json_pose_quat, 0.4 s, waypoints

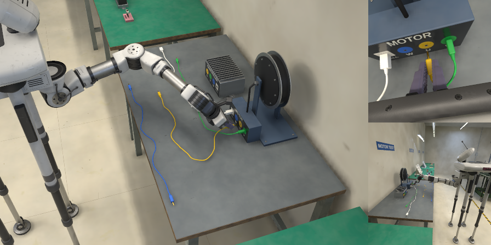R 892 -314 55, 64 -6 -76, -8 -100 1, 11. Base. Camera 249 -1373 1222, 27 67 -69, 92 -38 -1
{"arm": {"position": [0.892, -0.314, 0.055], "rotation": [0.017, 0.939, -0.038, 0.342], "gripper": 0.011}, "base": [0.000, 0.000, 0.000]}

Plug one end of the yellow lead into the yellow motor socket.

{"arm": {"position": [0.907, -0.316, 0.055], "rotation": [0.014, 0.938, -0.039, 0.346], "gripper": 0.000}}
